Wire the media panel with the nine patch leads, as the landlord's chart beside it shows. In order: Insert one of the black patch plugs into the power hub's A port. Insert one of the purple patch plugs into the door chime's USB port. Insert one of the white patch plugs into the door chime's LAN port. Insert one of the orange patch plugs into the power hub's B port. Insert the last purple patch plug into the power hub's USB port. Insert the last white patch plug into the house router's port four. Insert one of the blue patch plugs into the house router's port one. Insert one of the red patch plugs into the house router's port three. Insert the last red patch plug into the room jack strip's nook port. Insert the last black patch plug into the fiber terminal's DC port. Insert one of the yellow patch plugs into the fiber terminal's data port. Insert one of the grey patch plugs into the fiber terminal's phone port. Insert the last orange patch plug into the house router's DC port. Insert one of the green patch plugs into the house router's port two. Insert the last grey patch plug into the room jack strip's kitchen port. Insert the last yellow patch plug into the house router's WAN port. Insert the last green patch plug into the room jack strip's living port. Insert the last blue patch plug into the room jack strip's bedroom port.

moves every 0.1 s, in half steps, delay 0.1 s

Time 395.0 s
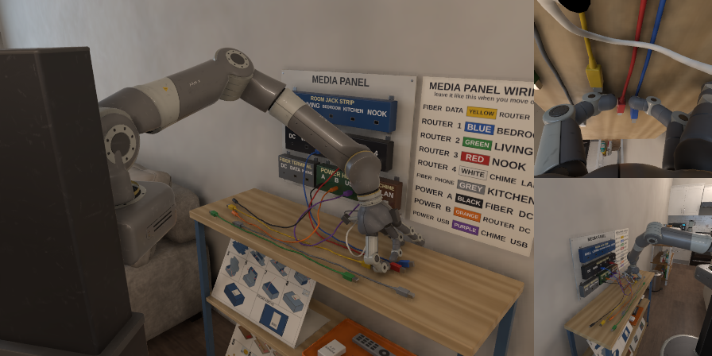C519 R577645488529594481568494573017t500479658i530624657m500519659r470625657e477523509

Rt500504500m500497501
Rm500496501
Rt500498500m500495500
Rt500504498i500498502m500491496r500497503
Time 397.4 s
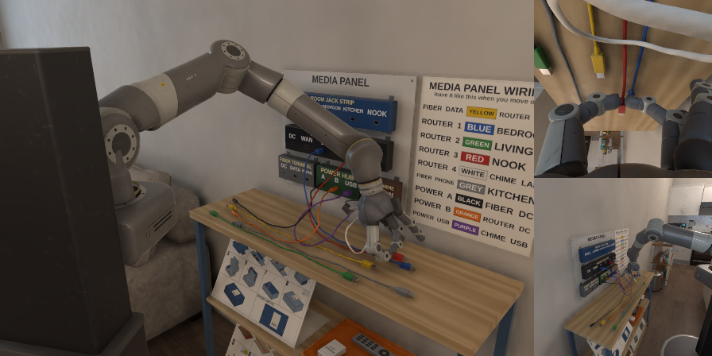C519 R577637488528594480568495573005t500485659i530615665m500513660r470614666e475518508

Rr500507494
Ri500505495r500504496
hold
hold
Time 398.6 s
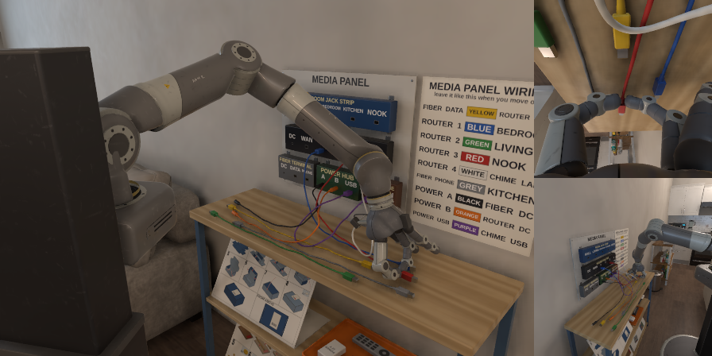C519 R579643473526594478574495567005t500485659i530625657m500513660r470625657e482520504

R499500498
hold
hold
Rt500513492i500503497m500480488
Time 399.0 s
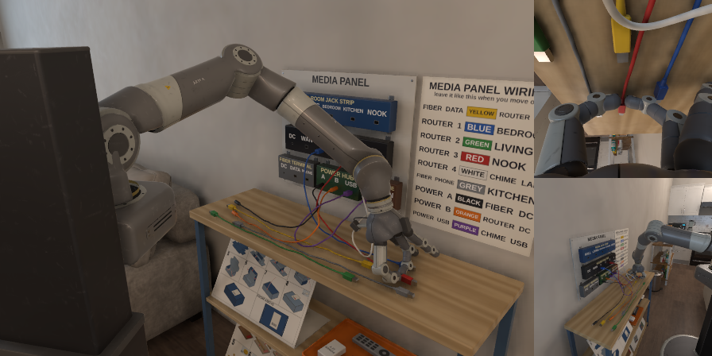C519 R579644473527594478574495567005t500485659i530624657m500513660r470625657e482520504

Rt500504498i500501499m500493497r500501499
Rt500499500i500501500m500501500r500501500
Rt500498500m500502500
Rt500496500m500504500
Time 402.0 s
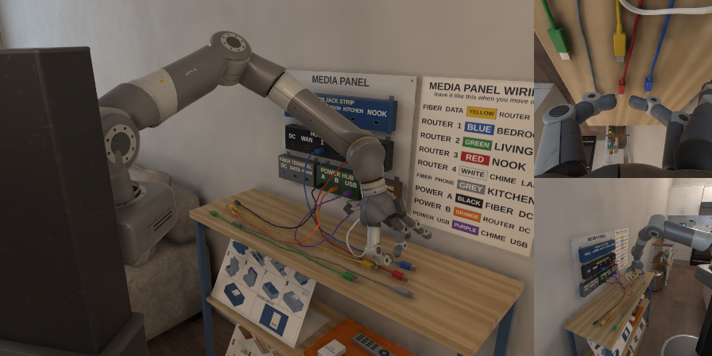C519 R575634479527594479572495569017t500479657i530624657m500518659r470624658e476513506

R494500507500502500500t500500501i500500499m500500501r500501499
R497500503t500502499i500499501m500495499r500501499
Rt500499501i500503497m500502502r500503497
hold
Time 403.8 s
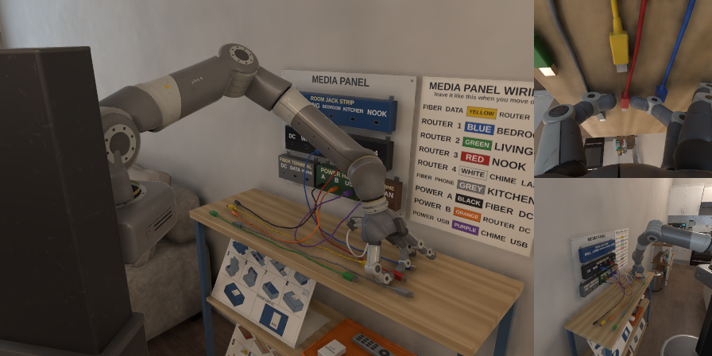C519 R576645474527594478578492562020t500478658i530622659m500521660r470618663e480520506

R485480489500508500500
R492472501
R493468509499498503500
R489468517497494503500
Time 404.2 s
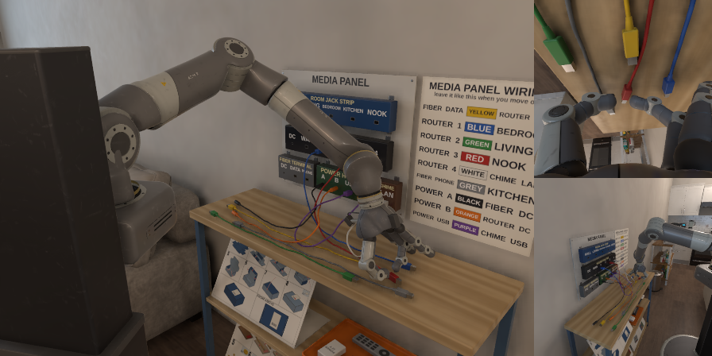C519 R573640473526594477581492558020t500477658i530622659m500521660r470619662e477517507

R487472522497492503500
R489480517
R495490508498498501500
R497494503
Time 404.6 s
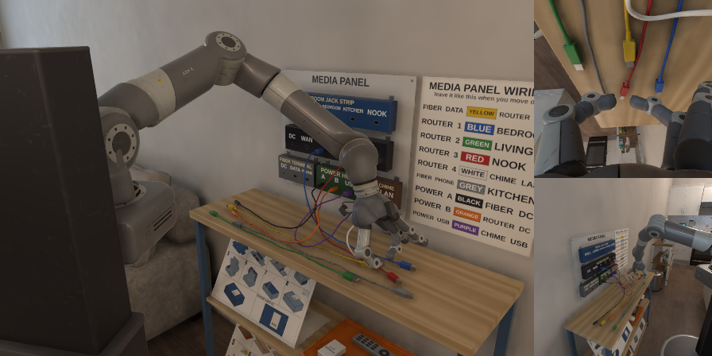C519 R570634476526594477579494562020t500477658i530622659m500521660r470619662e473513508

hold
hold
hold
hold
R509504501501504502500t500492500m500508500
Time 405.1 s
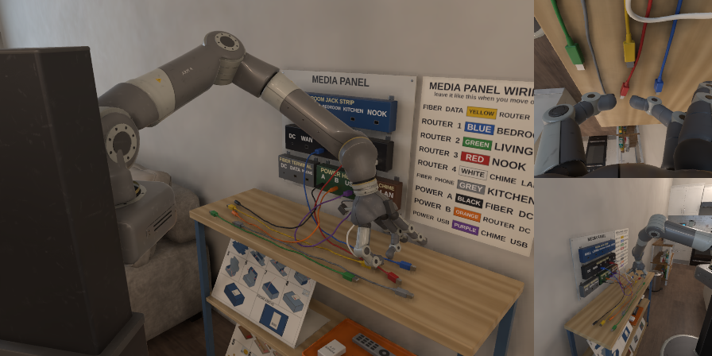C519 R570634477526594476578494562020t500477658i530622659m500521660r470619662e472513509

R519508499500510500500t500488501m500511500
R525510497500514500500t500490501
R521510498500514500500t500494500
R522508500500514500500
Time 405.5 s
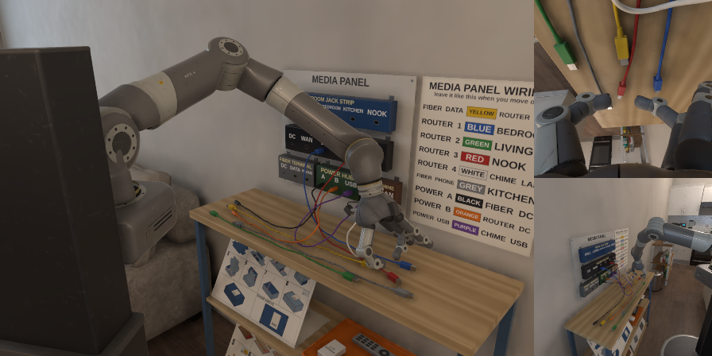C519 R573635476524594475582495557038t500468658i530622659m500530660r470619662e475517508

R519510499500514500500
R512520498
R504530500
R501526502
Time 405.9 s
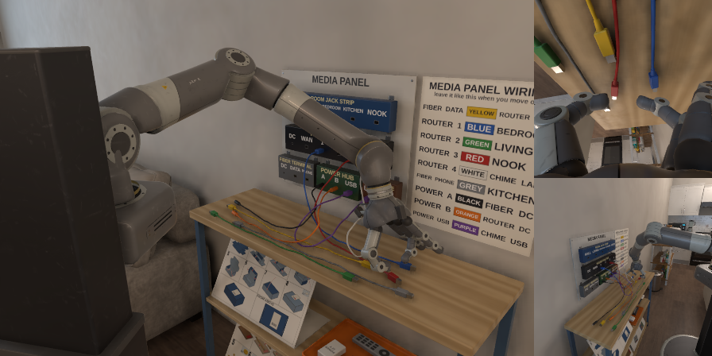C519 R577638476521594472587495549043t500466658i530622659m500531660r470619662e479523508

R500516500
R503506501
R505500502
R508496503
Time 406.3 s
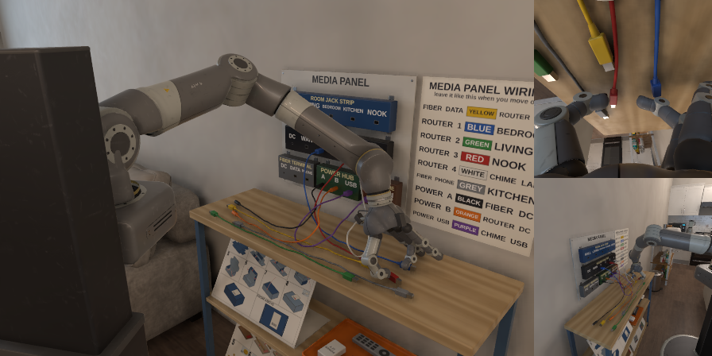C519 R577642476521594472587495549043t500466658i530622659m500531660r470619662e479526508

R510494503
R510492505
R513492506
R514494508
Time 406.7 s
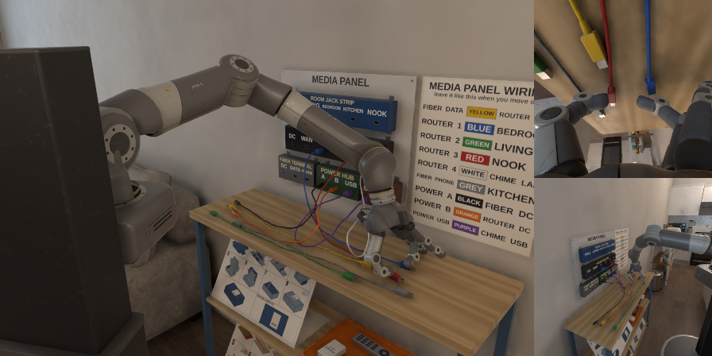C519 R579641477521594473587495549043t500466658i530622659m500531660r470619662e480526507

R516496509
R516498509
R516500509
R513504506
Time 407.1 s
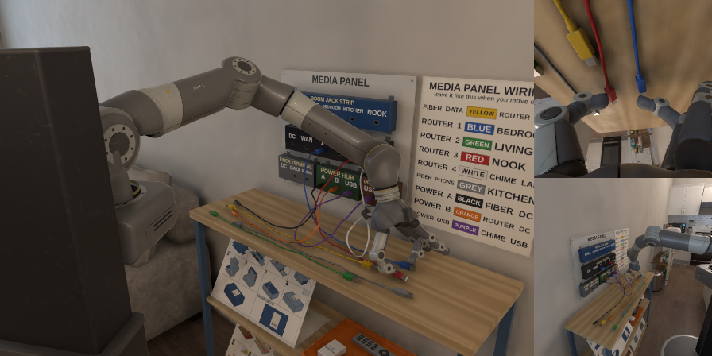C519 R583640479521594472587495549043t500466658i530622659m500531660r470619662e482528506

R510504505
hold
R503500501
hold
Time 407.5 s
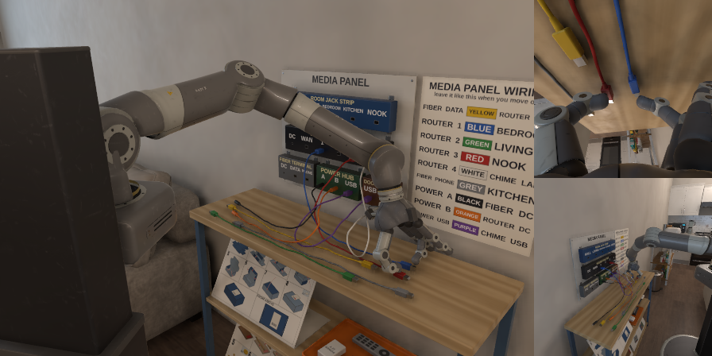C519 R585641480521594472587495549043t500466658i530622659m500531660r470619662e484530505

hold
hold
R490494497500496500500t500506500i500503497m500496500e496482500
R480488493500494500500t500507500m500495500
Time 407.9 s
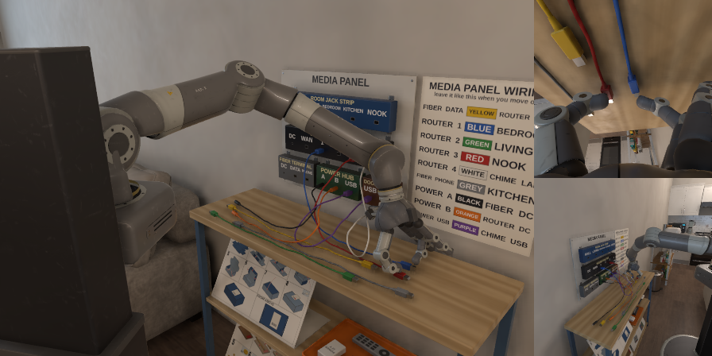C519 R585641480521594473587495549043t500466658i530622659m500531660r470619662e484530505

R466492483m500495500
R455504479500498500500t500504500i500503497m500495500
R468520484m500495500
R487528494t500502500m500495500
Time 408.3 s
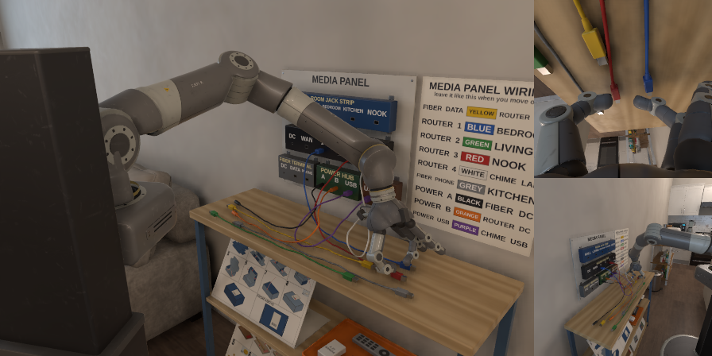C519 R578640477522594473585494552031t500472658i530621660m500526660r470619662e480524507

R499524498t500503500m500495500
R505512502t500504500m500495500
Rm500495500
R500504500t500504499m500495500
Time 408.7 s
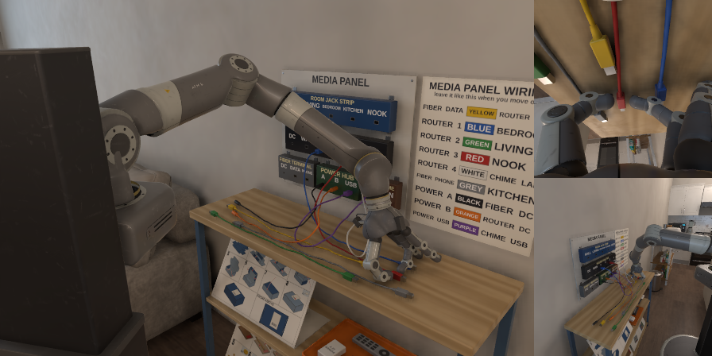C519 R577645476522594473585494552022t500475658i530621660m500520660r470619662e480526507

Rt500504500m500495500
Rt500504500m500495500
R500502500t500504500m500495500
Rt500500499m500499499
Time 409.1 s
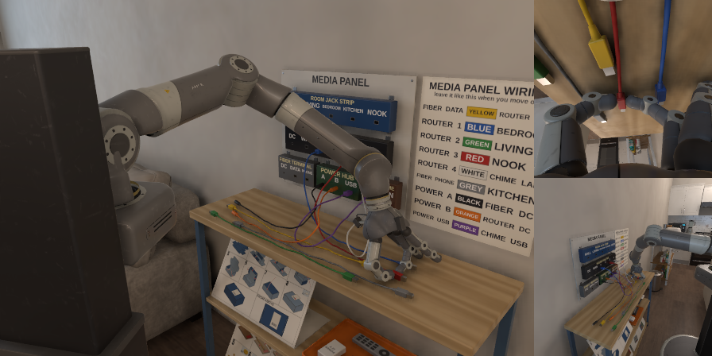C519 R577645476522594474585494552012t500479658i530621660m500514660r470619662e480526507

Rt500505497i500501499m500491494r500504497
Rt500510493i500498502m500482488r500501500
R500500500t500514492i500494505m500477485r500496503
R500490500i500491507r500492506
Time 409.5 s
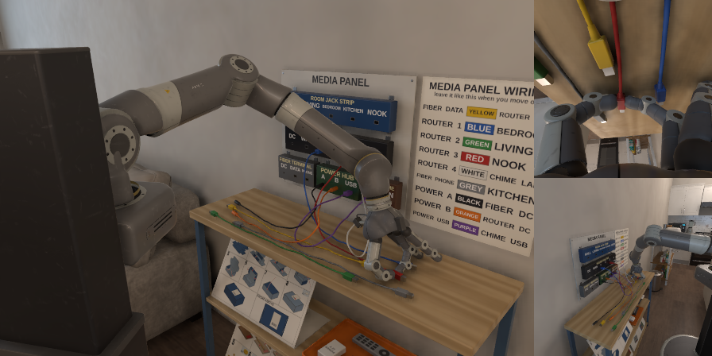C519 R577645476523594474585494552008t500481657i530621661m500512659r470621661e480526507

R499482498t500515493i500490507m500477486r500492506
R499476498i500492506r500496503
R500474500t500512494i500492505m500481489r500498501
R501474502t500508496i500492505m500486492r500498501
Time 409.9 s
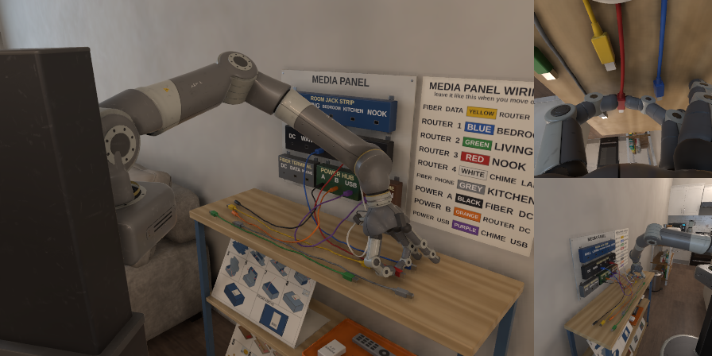C519 R577642476522594473585494552007t500481657i530611668m500511659r470608670e479524507

R500478500t500506497m500489494
R500486500i500494503r500496502
hold
R500500500i500496502r500496502
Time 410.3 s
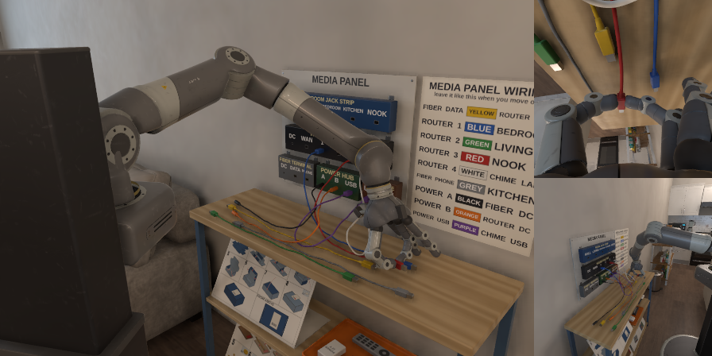C519 R577637476522594473585495552008t500481657i530603673m500512660r470605672e478521507

Ri500496502r500496502
Ri500508495r500509494
Ri500515491r500514491
Ri500514491r500514491
Ri500514490r500514490
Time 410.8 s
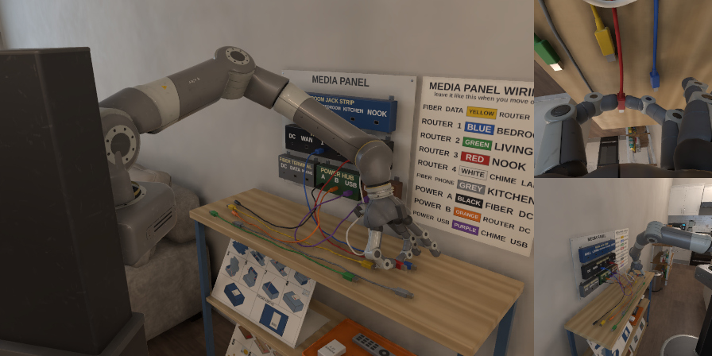C519 R577637476522594473585495552008t500481657i530607670m500512660r470609669e478522507

Ri500513490r500511491
Ri500511491r500509492
hold
Ri500502498
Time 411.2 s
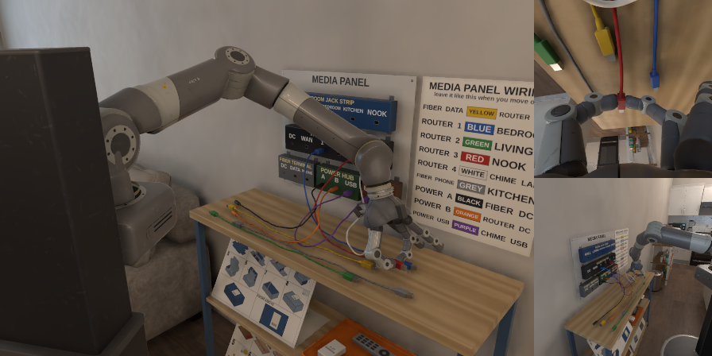C519 R577637476522594473585495552008t500481657i530624658m500512660r470624658e478522507

hold
hold
R490508495500504500500
R481518490500506500500
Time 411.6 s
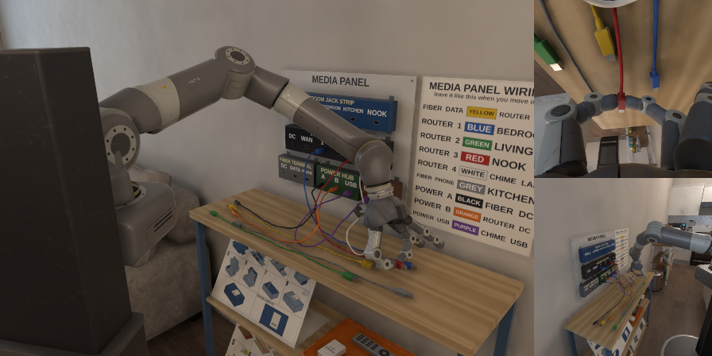C519 R577637476522594473586495551008t500481657i530624658m500512660r470626655e478522507

R486530492
R495534498
R499524498
R500508500
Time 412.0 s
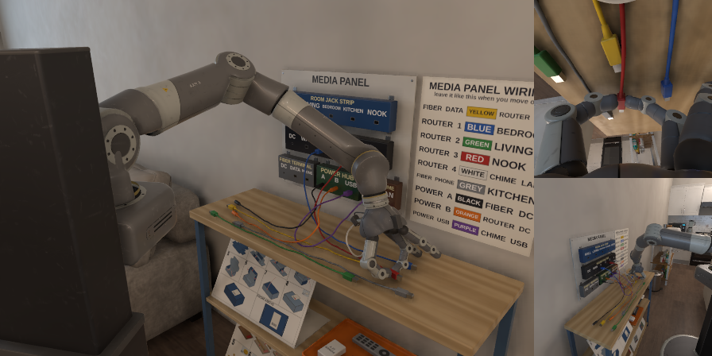C519 R575644475521594473587495549008t500481657i530624658m500512660r470626655e478525508

hold
hold
Rt500505498i500503497m500491496
Rt500502499i500501499m500497498
Rt500499500i500501500m500501500
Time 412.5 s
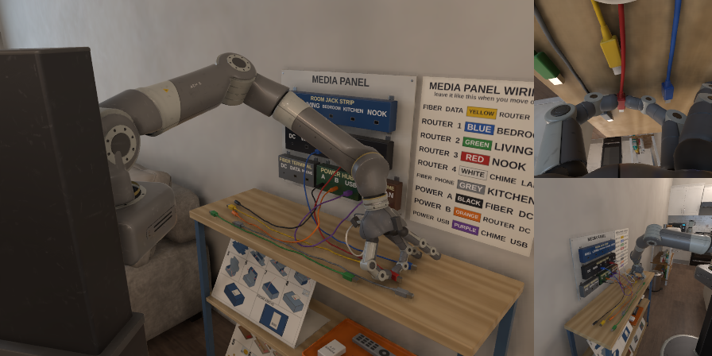C519 R575644475521594473587495549008t500481657i530624658m500512660r470626655e478525508

Rt500498500m500502500
Rt500497500m500502500
Rt500496500m500503499
Rt500493500m500509499r500499501
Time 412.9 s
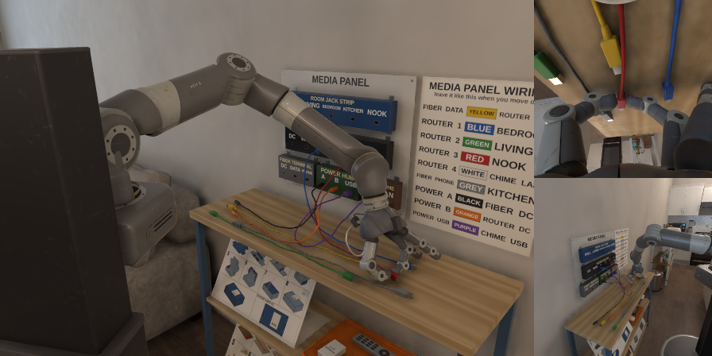C519 R575644475521594473587495549013t500479657i530624657m500514660r470626655e478525508

Rt500496500m500507500
Rt500499500
Rr500499501
Rm500501500
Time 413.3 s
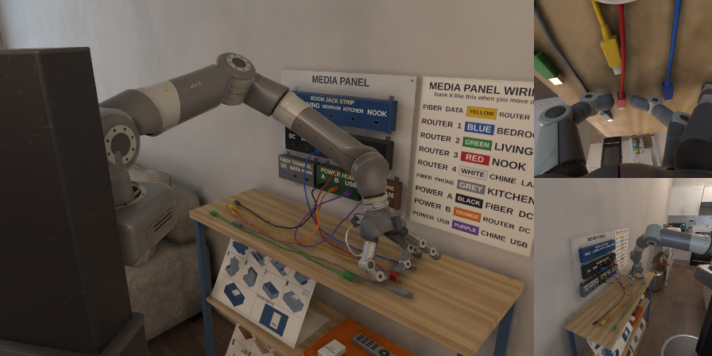C519 R575644475521594473587495549024t500475657i530624657m500522660r470625656e478525508

hold
R499494503e499490498
R492470512500494500500e487466501
R486446518500488500500e472448504
R484452519500486500500e472460506
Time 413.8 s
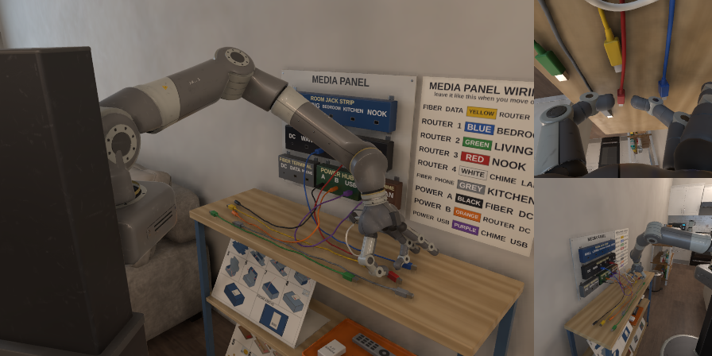C519 R574640477522594474585495552025t500475657i530624657m500522660r470625657e477522508

R489474515500490500500
R494490511500494500500
R497494503
hold
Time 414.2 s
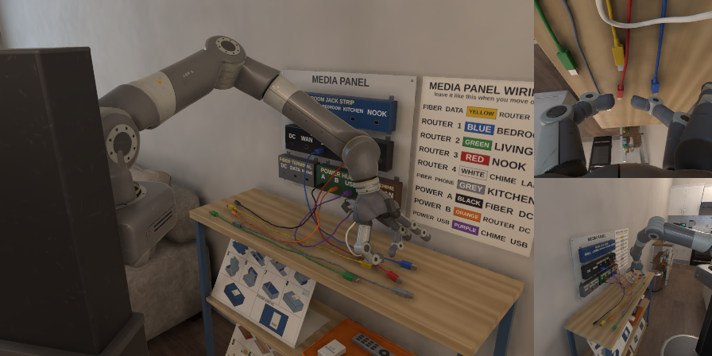C519 R571634480524594475581494558025t500475657i530624657m500522660r470625657e473516509

hold
hold
R504504494
R510508487
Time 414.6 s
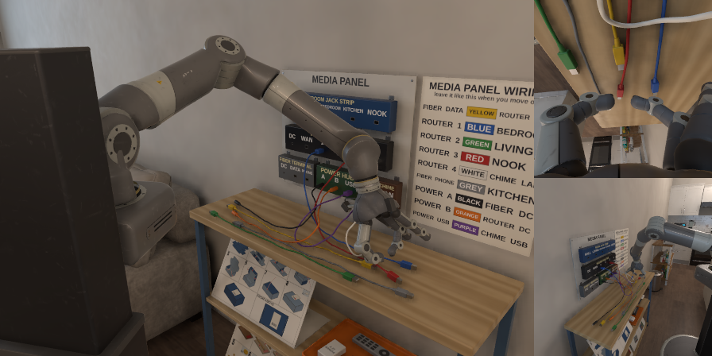C519 R571634479524594475581494558025t500475657i530624657m500522660r470625657e472515509

R514510486
R514510486
R513510484500502500500
R511512485
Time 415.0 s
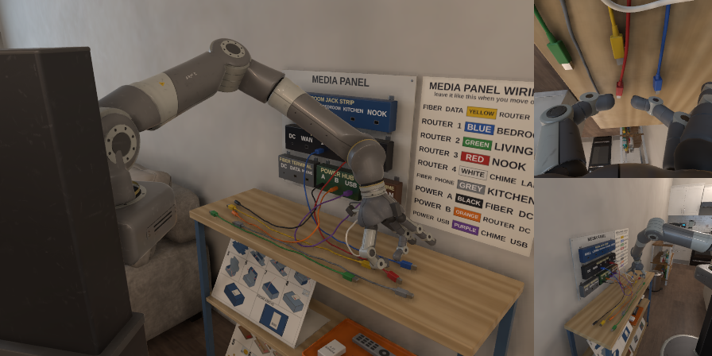C519 R574636476524594475581494558025t500475657i530624657m500522660r470625657e476517508

R507520491
R504528499
R500526500
R500518500
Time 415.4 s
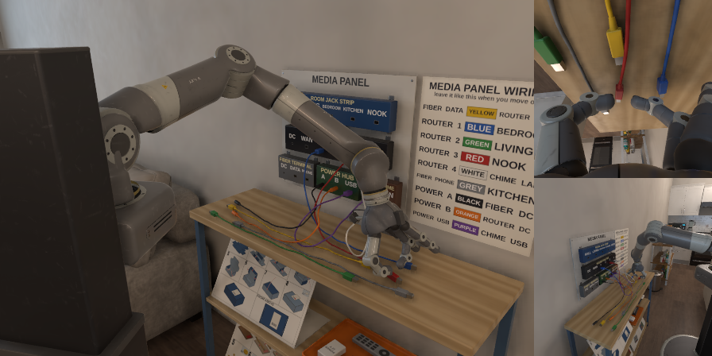C519 R576641475524594475582495557025t500475657i530624657m500522660r470625657e478521507

R503506503
R506500504
R508496503
R508494503
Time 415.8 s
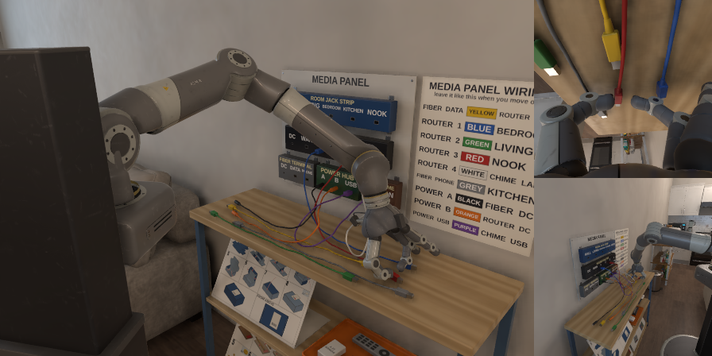C519 R577642475524594475582495557025t500475657i530624657m500522660r470625657e479523507

R509492507
R512492508
R514494508
R516496509
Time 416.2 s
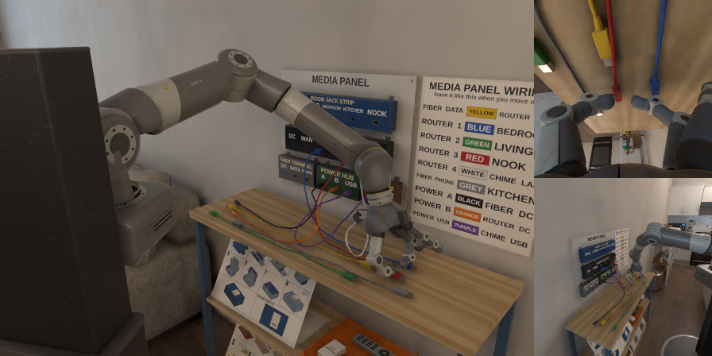C519 R579641477524594475582495557025t500475657i530624657m500522660r470625657e480523507

R514500509
R512502508
R508506505
R503508501
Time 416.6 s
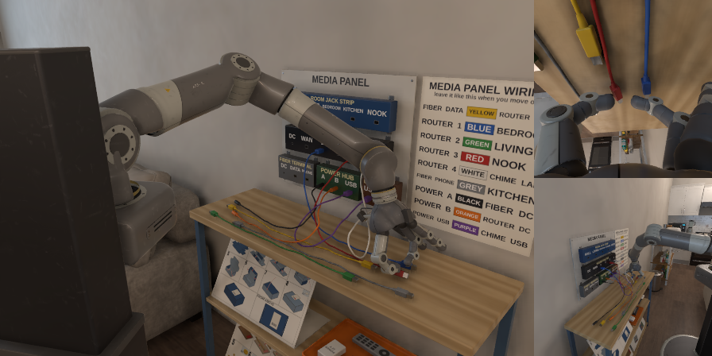C519 R582641479524594475582495557025t500475657i530624657m500522660r470625657e481525506

hold
Rt500500501
hold
hold
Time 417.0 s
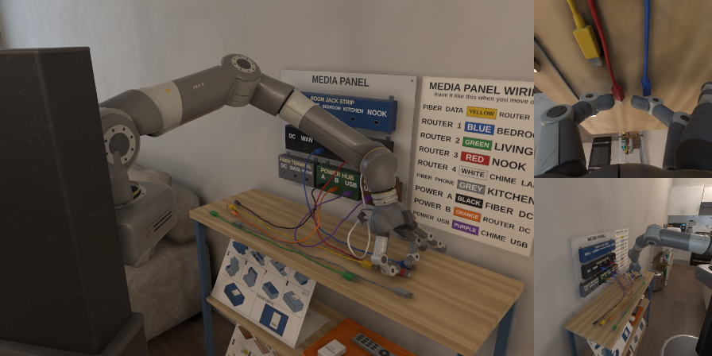C519 R582642479524594475582495557025t500475657i530624657m500522660r470625657e481526506

Rt500501501
Rt500500501m500499500
R501500502500496500500m500495500
R500496504500492500500t500499500
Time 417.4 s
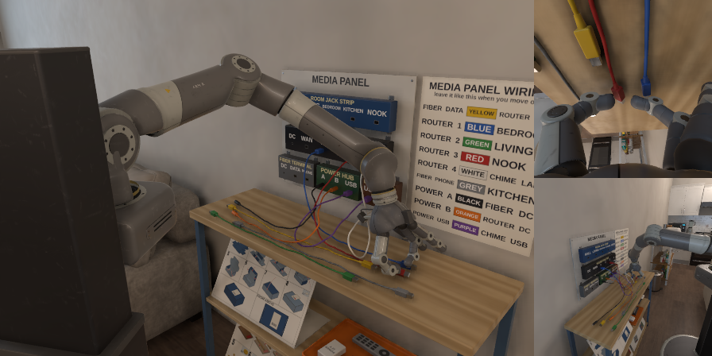C519 R582642479524594475582495558024t500475658i530624657m500522660r470625657e481526506

R500494504500488500500t500500499m500499500
R499494503500486500500t500505498i500498502m500496498r500498502e500482496
R498496501500490500500i500495504m500495497r500496504
R498498501500494500500t500504501i500500499m500498501r500500499
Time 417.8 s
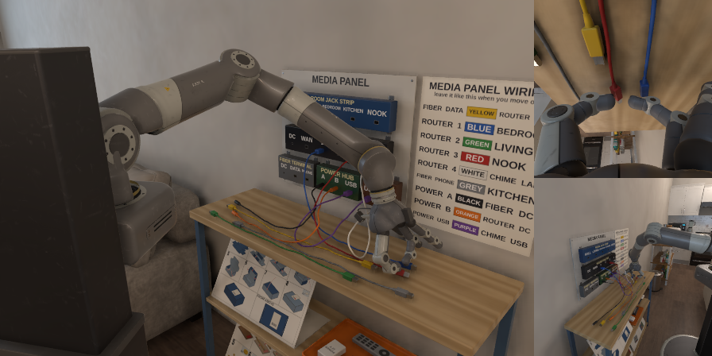C519 R582641480526594477576495565017t500477657i530624658m500517659r470624657e481523506

R499500503500496500500t500500501i500502498m500499500r500501499
Rt500506498i500499501m500490496r500498502
Rt500502500i500502499m500501501r500501499
Rt500504499i500498502m500496499r500498502
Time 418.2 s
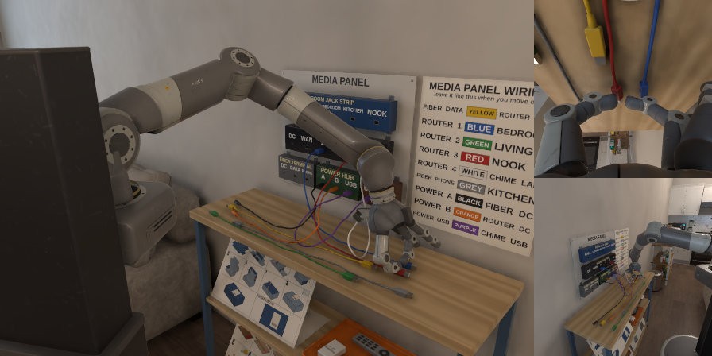C519 R582641480527594478574495567007t500481657i530623659m500511657r470623658e481522506

Rt500500501i500502498m500506503r500502498
Rr500504496
Rt500499501
Rr500504496
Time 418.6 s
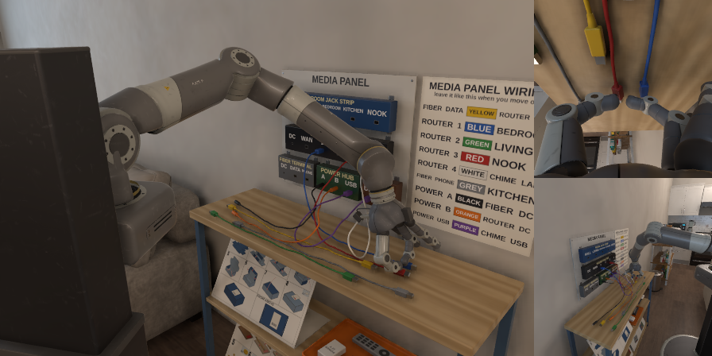C519 R582641480527594478575495566010t500482657i530624657m500515660r470622660e481522506

Rr500503497
R501500504500496500500
R505502507500492500500
R505502507500490500500
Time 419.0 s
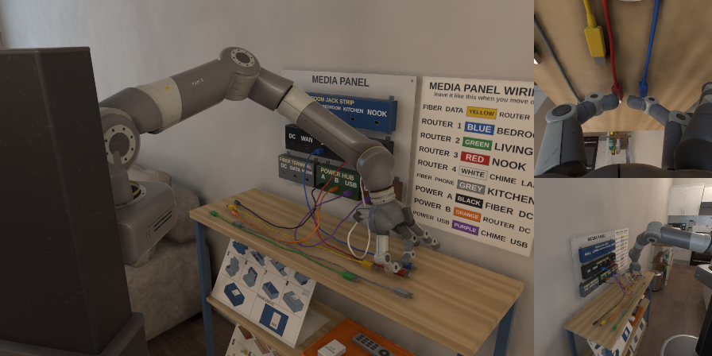C519 R582641480527594478573495568012t500482658i530625657m500516660r470621660e481522506

R503504507500490500500r500503497
R503504507500490500500
R502504506500492500500
R501502504500494500500r500503497
